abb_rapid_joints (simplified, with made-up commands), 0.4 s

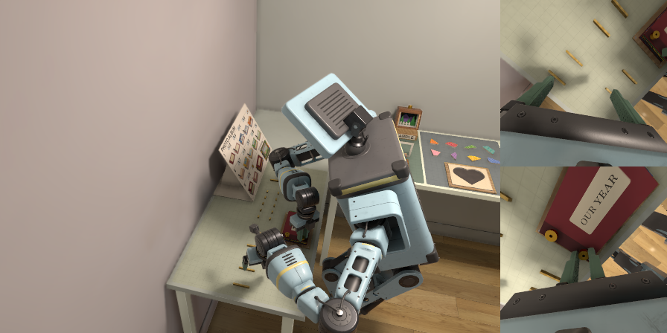R joints 93 2 -89 121 -111 102 167, 260 49 43, 0 0 -100, -77 -64 0, 19. L joints 93 74 -68 131 -92 73 -12, 407 259 113, 14 -32 -94, -92 -38 -1, 106. Torso joints 401. Base. Camera 333 1130 1222, 10 -78 -61, -99 -13 0
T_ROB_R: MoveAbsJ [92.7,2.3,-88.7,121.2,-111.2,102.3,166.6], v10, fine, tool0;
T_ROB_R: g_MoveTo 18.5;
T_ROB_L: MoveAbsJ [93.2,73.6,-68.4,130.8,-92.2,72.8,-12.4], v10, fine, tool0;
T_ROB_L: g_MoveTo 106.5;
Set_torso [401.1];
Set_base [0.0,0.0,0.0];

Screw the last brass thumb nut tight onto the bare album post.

T_ROB_R: MoveAbsJ [92.6,2.3,-88.6,121.2,-111.3,102.5,167.5], v10, fine, tool0;
T_ROB_R: g_MoveTo 12.9;
